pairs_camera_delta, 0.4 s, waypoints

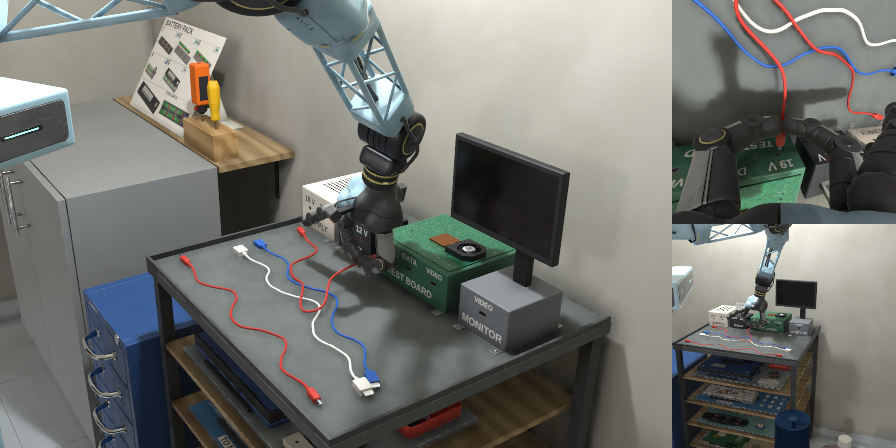R 42 67 1393, -17 79 59, -57 -57 59, 0, tips 0 -13 158, 30 126 155, 0 7 160, -30 126 156. Base. Camera 676, 0 -91 -41

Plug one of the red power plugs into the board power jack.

position x=+5 y=-1 z=+2 thumb thumb_x=+0 thumb_y=+10 thumb_z=-6 index index_x=+0 index_y=+0 index_z=+0 middle middle_x=+0 middle_y=-16 middle_z=-10 ring ring_x=+0 ring_y=+0 ring_z=+0 | base forward=+0 left=+0 turn_left=+0.0
